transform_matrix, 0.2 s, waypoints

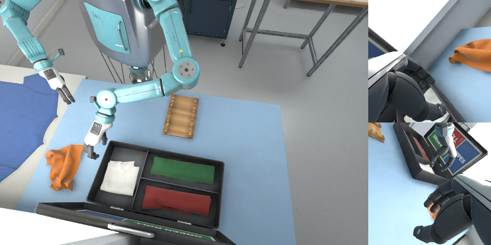R 442 -21 978, 10 18 -98, 46 86 21, 39, tips 15 20 124, 21 74 126, 4 74 126. L 568 244 967, 21 1 -98, -98 -8 -21, 41, tips 15 -19 124, 21 -75 125, 4 -76 125. Base. Camera 647 639 1683, -42 -19 -89, -47 88 3
right matrix: -0.883 0.459 0.100 0.442 0.470 0.864 0.180 -0.021 -0.003 0.206 -0.979 0.978; gripper: 0.039; thumb: 0.015 0.020 0.124; index: 0.021 0.074 0.126; middle: 0.004 0.074 0.126
left matrix: 0.081 -0.975 0.206 0.568 -0.997 -0.080 0.014 0.244 0.003 -0.206 -0.978 0.967; gripper: 0.041; thumb: 0.015 -0.019 0.124; index: 0.021 -0.075 0.125; middle: 0.004 -0.076 0.125
base: 0.000 0.000 0.000

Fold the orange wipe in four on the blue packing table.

right matrix: -0.883 0.459 0.100 0.442 0.470 0.864 0.181 -0.021 -0.003 0.206 -0.978 0.978; middle: 0.004 0.074 0.125
left matrix: 0.037 -0.978 0.206 0.566 -0.999 -0.037 0.005 0.219 0.003 -0.206 -0.978 0.965; gripper: 0.040; thumb: 0.014 -0.019 0.124; index: 0.021 -0.074 0.125; middle: 0.004 -0.075 0.125
